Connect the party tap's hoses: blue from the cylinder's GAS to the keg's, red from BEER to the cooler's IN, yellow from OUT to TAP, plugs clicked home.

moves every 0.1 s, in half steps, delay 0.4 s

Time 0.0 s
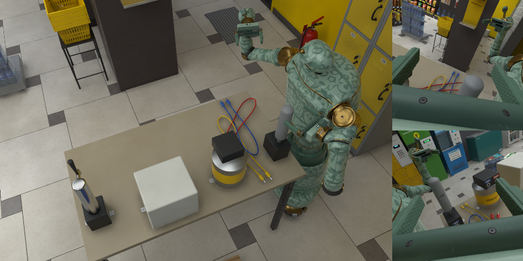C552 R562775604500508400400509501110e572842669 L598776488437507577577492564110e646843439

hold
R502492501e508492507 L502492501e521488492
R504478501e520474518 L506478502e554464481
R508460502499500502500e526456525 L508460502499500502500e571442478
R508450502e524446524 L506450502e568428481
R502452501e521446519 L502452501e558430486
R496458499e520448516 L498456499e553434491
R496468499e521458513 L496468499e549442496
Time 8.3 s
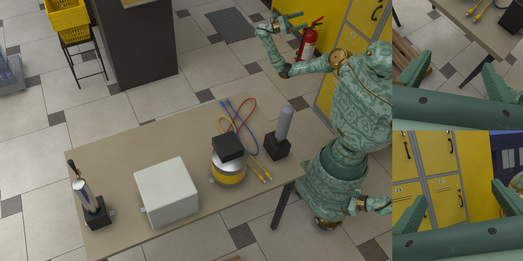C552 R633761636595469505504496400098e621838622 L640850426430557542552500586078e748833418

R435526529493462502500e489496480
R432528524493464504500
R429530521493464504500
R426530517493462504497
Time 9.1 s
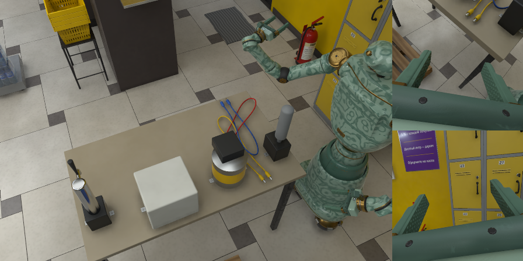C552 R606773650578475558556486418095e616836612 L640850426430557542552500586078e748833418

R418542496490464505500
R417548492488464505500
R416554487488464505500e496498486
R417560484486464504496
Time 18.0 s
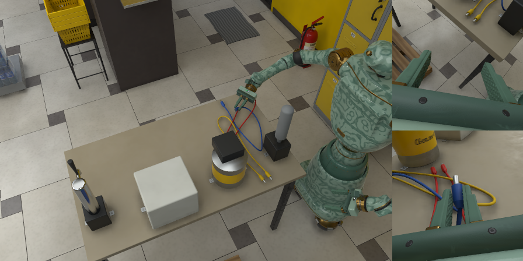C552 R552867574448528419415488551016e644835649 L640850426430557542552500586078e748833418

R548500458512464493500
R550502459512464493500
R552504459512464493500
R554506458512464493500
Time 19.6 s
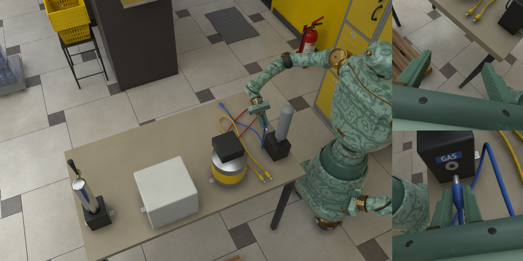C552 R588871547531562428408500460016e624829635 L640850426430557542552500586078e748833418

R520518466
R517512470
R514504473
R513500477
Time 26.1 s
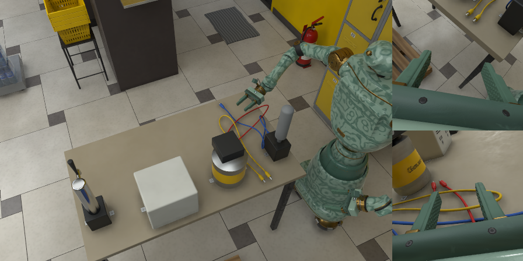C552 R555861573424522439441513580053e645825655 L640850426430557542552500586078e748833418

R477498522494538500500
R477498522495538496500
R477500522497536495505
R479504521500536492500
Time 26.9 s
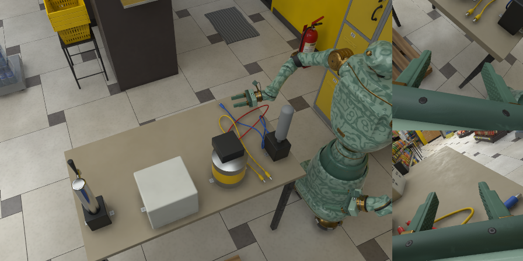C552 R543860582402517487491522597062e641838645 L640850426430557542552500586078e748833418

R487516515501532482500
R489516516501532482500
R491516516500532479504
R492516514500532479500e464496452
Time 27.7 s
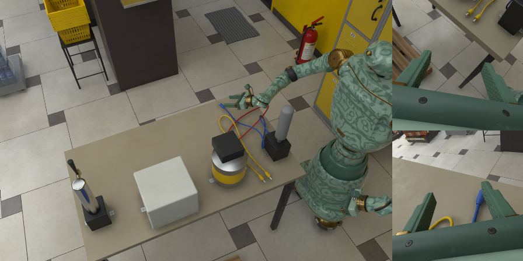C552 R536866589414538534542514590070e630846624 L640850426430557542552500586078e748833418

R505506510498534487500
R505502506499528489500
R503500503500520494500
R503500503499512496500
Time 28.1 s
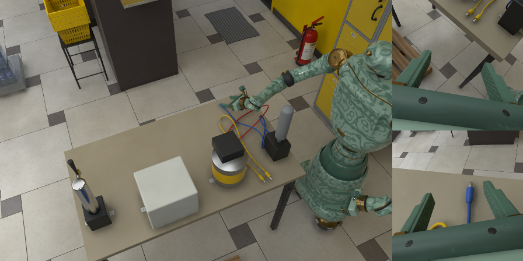C552 R534869593431549554564507576075e623845612 L640850426430557542552500586078e748833418

hold
R500498500
hold
R499502504500500500460
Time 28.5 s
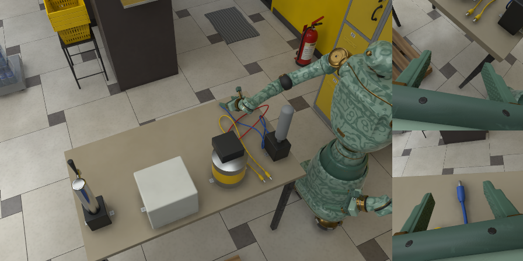C552 R535870594450555567580501560075e618842603 L640850426430557542552500586078e748833418

R490520514498500499460
R480542525498500499462e501502496
R477556529498498499500
R477560529
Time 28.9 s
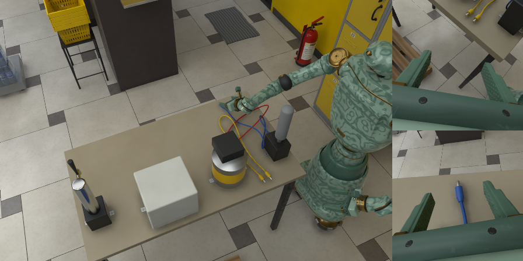C552 R535870595453556568582500557075e617841602 L640850426430557543552500586078e748833418

R486554519498498499500
R493542508
R497522503
R499506502
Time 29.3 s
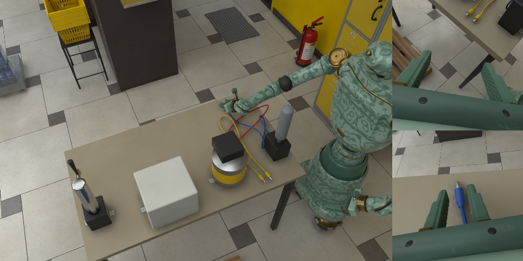C552 R531878599453557568582500557029e618842601 L640850426430557542552500586078e748833418

hold
hold
hold
R500498500500500500471
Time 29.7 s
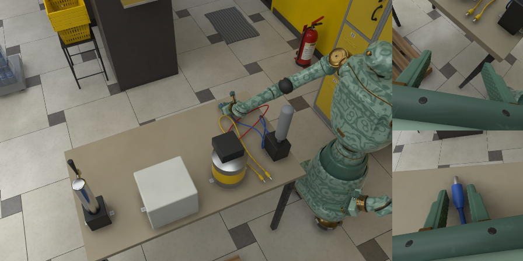C552 R529887602453557567582500557029e618843597 L640850426430557542552500586078e748833418

hold
hold
R502500501
hold
hold
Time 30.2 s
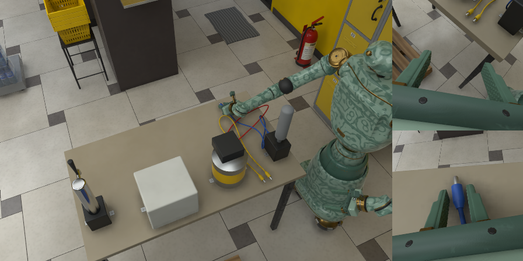C552 R529887602453557567582500557017e618843597 L640850426430557543552500586078e748833418

hold
R501472498
R498446493500498500500
R483440487503486505500e494488521
R466452481508476509500e495490517
R454468480509470511500
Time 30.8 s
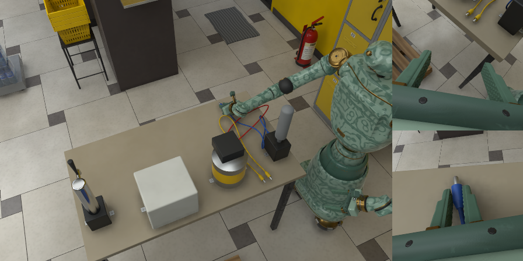C552 R529887602453557567582500557016e618843597 L640850426430557543552500586078e748833418

R451482477509466513500
R453486476510466516500
R456484474509466517500
R457482470506466521500
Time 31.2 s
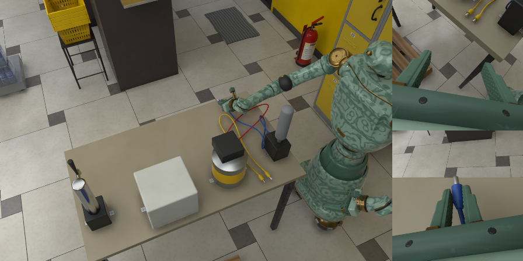C552 R525876599445554564576501565016e617841601 L640850426430557543552500586078e748833418

R461480471506468523500
R465480471505470525500
R469480470503470524500
R474480469504468522500
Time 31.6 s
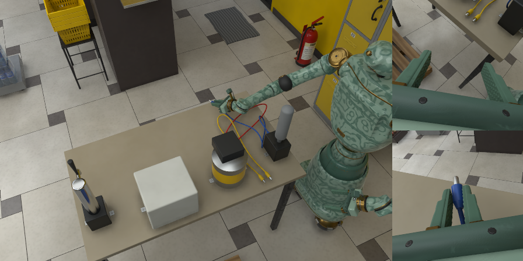C552 R515873593425543551558503582016e618842602 L640850426430557543552500586078e748833418

R476480468504466520500e502498521
R480484469503466518500e502496521
R484486470502464515500e502496520
R488492469503462511500e504496522
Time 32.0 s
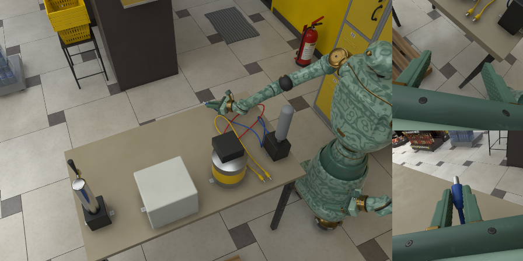C552 R507869586410527533537508593016e619843603 L640850426430557543552500586078e748833418

R494498471504462507500
R497502474506462502500
R499504477507462498500
R503504482507462496500
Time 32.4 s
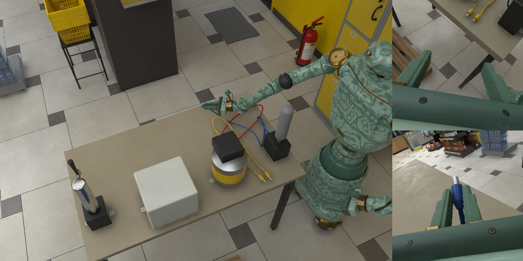C552 R502865579401514510511509599016e619842607 L640850426430557543552500586078e748833418

R507504485510462495500
R508502486511464493500
R511500484511464491500
R515496484511464491500
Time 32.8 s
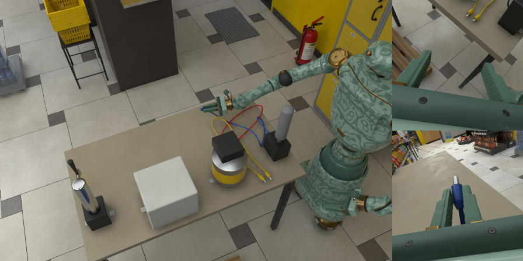C552 R502866573402512483483505598016e619841612 L640850426430557543552500586078e748833418

R520490483511464493500
R523486480511462493500
R526482476511462493500
R531482474511462493500
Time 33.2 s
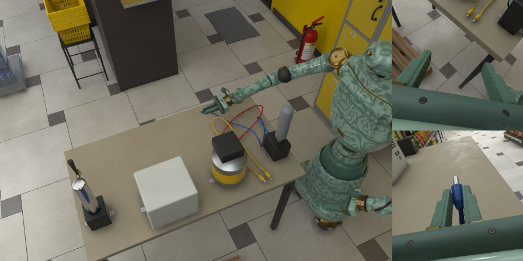C552 R503866569411519458457499590016e618838616 L640850426430557543552500586078e748833418

R535482475509462492500
R541486475509464492500
R543486475511464491500
R547490476514466488500
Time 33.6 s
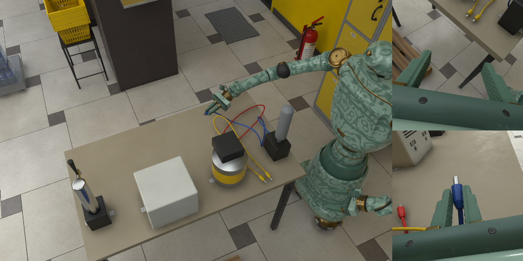C552 R507864566424527440437495578016e616833620 L640850426430557543552500586078e748833418

R547494481515466486500
R548498487517468486500
R548500492519472485500
R542502494517476486500
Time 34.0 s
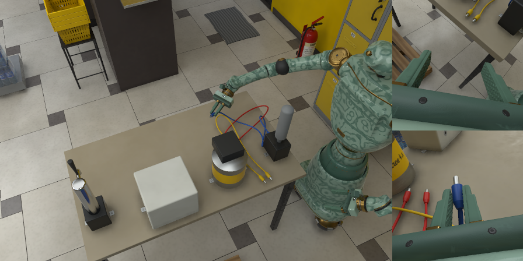C552 R517861560447537424417494555016e614828622 L640850426430557543552500586078e748833418

R532502499512482489500
R517502499506490493500
hold
R502498501
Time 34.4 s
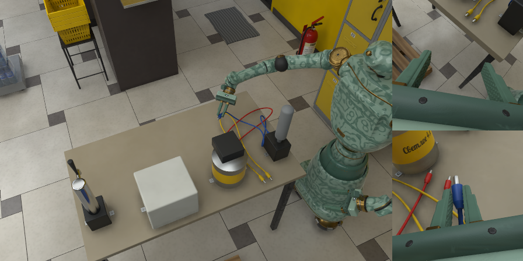C552 R526861557467549420407497536016e612823623 L640850426430557543552500586078e748833418

hold
B500499501
R502498501502500501500 B502492509
B507478523
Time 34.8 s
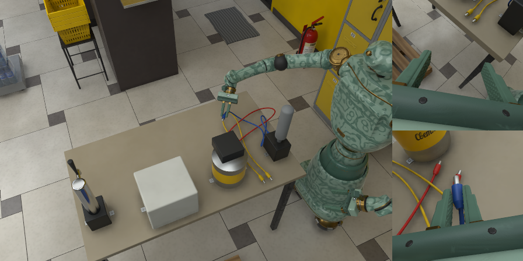C552 R531862557479557421403501526016e611821622 L640850426430557543552500586078e748833418

B511464538
B515455549
B517450555
B517450555
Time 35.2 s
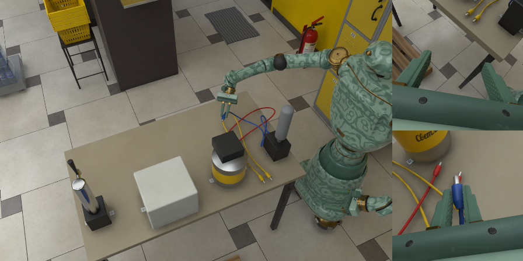C552 R530861554480558421403500524016e610821622 L641850426429557541550500587078e748833420

B515455550
B511464539
B506478523
hold
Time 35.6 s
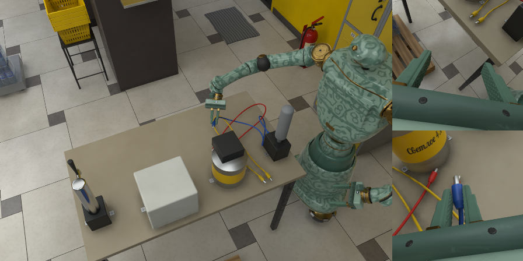C552 R515862542493558419400500509016e586821621 L644850432423557530536500593078e752833439

L505500497500500500500
hold
hold
hold
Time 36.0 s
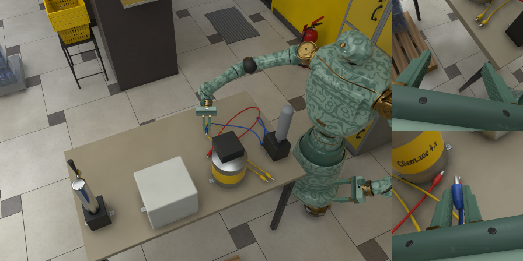C552 R507862533501558418400500500016e567821617 L646850436421557522527500596078e753833456

hold
R516476490500490500500
R529456479500482500500
R543436469498474499500
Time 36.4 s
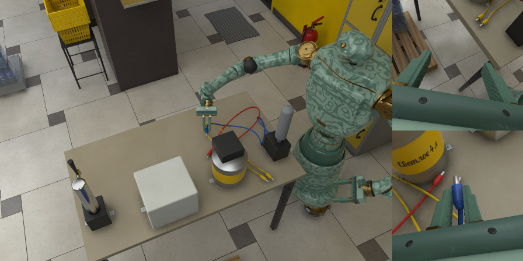C552 R507862532501558418400500499016e567821617 L647850435421557522527500596078e753833456

R555422464498466499500
R558416461498464499500
R555418462498466499500
R547432468498470499500
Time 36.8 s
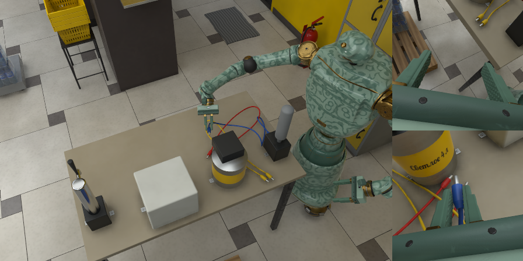C552 R512856529508558419400500491016e566819616 L647850435421557522527500596078e753833456

R535450479501478498500
R520472489501488498500
hold
hold
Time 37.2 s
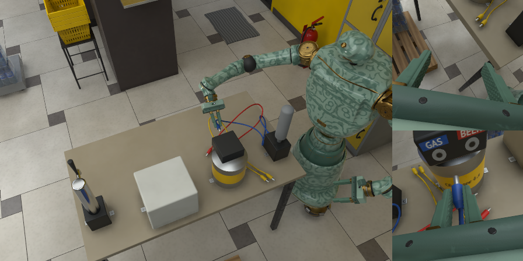C552 R522840522525556421405500469016e564813611 L647850435421557522527500596078e753833456

R500498500
hold
hold
R508510488501498502500
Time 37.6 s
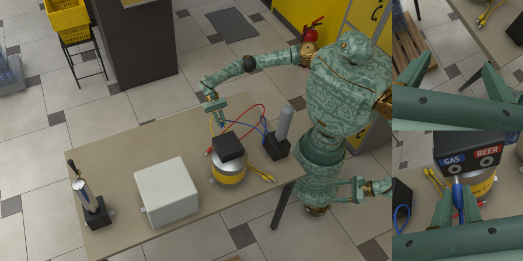C552 R527834519534556424408500460016e563810608 L647850435421557522527500596078e753833456

R516522474503496503500
R517520470503496503500
R514510473
R512504474
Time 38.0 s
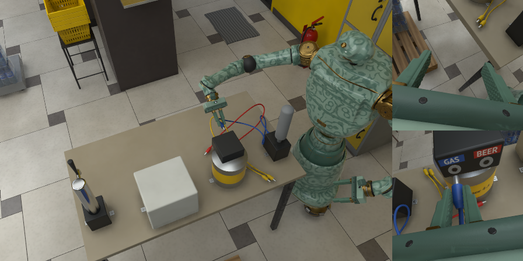C552 R527834519534556424409500460016e563810607 L647850435421557522527500596078e753833456

R511500478
R511498478
R514498475
R516498469
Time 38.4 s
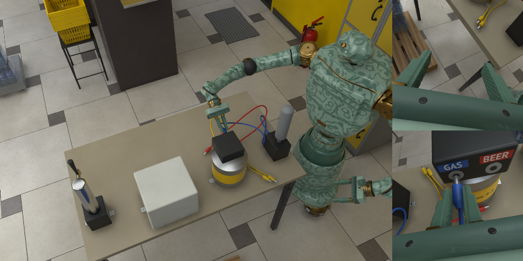C552 R530838513534558426409499458016e564812604 L647850435421557522527500596078e753833456

R516498467
R516498469
hold
R511500484
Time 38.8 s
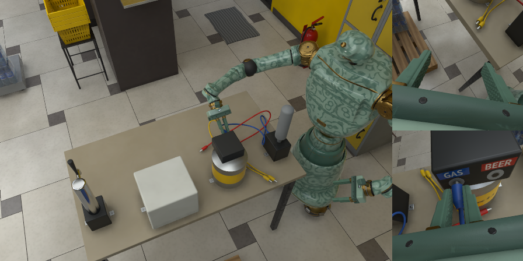C552 R531838510533559426409499458016e564812601 L646850436421557522527500596078e753833456

R506500495
R504500501
R501500504
hold
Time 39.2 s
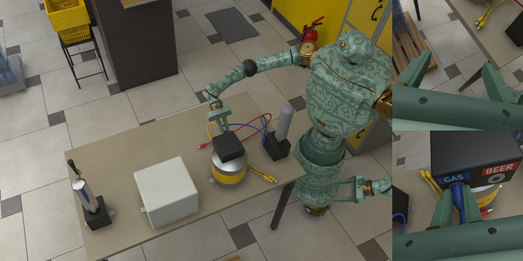C552 R532838508533560427409499458016e564811600 L646850436421557522527500596078e753833456

hold
hold
R504500501501498498513
R504498501
